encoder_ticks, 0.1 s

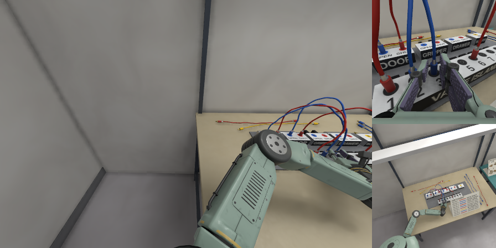R joints 32 101 113 79 155 75 -108, 665 -661 73, 87 -45 -22, -46 -89 0, 23. Torso joints 618. Base. Camera 244 3 515, 82 2 -57, 3 -100 0
2407,3200,3336,2951,3816,2899,822,23,618,0,0,2048

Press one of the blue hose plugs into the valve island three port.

2406,3201,3334,2953,3811,2899,825,24,618,0,0,2048
